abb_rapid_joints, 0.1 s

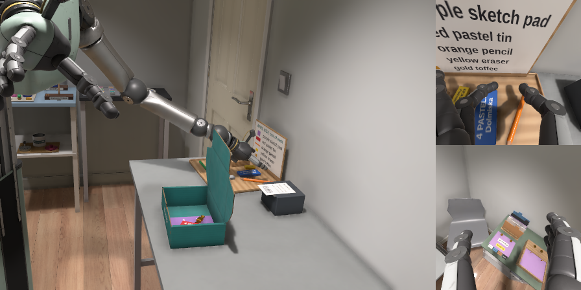R joints 37 124 -22 141 -71 -28 -121, 412 -578 560, 61 -61 -50, -51 -79 34, 126, tips 0 -75 145, 23 74 147, 0 74 147, -23 74 147. L joints 25 29 -28 55 4 -25 142, 743 458 66, 78 27 -56, 36 -93 6, 36, tips 0 28 145, 23 -103 129, 0 -26 146, -23 -102 129. Torso joints 890. Base. Camera 635 -1045 695, -5 94 -35, 99 8 8
T_ROB_R: MoveAbsJ [37.3,124.5,-22.5,141.4,-71.2,-28.2,-121.1], vmax, fine, tool0;
T_ROB_R: g_MoveTo 126.1;
T_ROB_R: Set_thumb [0.0,-75.3,145.1];
T_ROB_R: Set_index [23.0,73.7,146.7];
T_ROB_R: Set_middle [0.0,73.7,146.7];
T_ROB_R: Set_ring [-23.0,73.7,146.7];
T_ROB_L: MoveAbsJ [24.9,29.2,-28.4,54.8,4.5,-24.7,141.9], vmax, fine, tool0;
T_ROB_L: g_MoveTo 35.9;
T_ROB_L: Set_thumb [0.0,27.8,145.0];
T_ROB_L: Set_index [23.0,-102.6,128.8];
T_ROB_L: Set_middle [0.0,-25.8,146.4];
T_ROB_L: Set_ring [-23.0,-102.4,129.2];
Set_torso [889.9];
Set_base [0.0,0.0,0.0];

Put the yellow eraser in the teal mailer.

T_ROB_R: MoveAbsJ [37.4,124.5,-22.5,141.4,-71.2,-28.1,-121.1], vmax, fine, tool0;
T_ROB_R: Set_index [23.0,73.6,146.8];
T_ROB_R: Set_middle [0.0,73.6,146.8];
T_ROB_R: Set_ring [-23.0,73.6,146.8];
T_ROB_L: MoveAbsJ [29.3,26.4,-29.4,45.2,4.4,-19.7,141.2], vmax, fine, tool0;
T_ROB_L: g_MoveTo 35.8;
T_ROB_L: Set_index [23.0,-102.7,128.8];
T_ROB_L: Set_ring [-23.0,-101.9,129.8];
Set_base [-0.1,-0.1,0.0];
